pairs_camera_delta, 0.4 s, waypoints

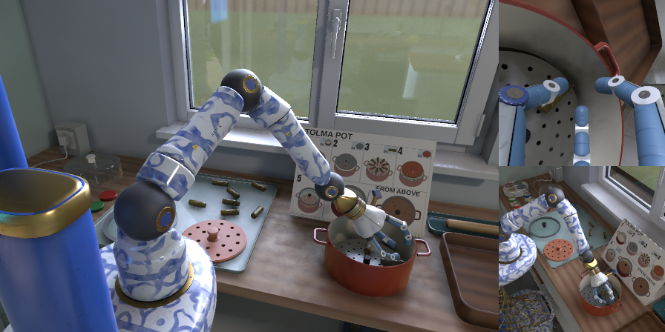R 389 212 956, 75 64 18, 17 8 -98, 36, tips 0 -26 146, 22 13 146, -23 13 146. Base. Camera 702, 1 -89 -45

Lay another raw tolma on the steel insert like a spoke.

position x=-49 y=-70 z=+0 rotation rx=+0.3 ry=-4.1 rz=+4.3 grip=+1 thumb thumb_x=+0 thumb_y=+0 thumb_z=+0 index index_x=+1 index_y=+0 index_z=+0 middle middle_x=-1 middle_y=+0 middle_z=+0
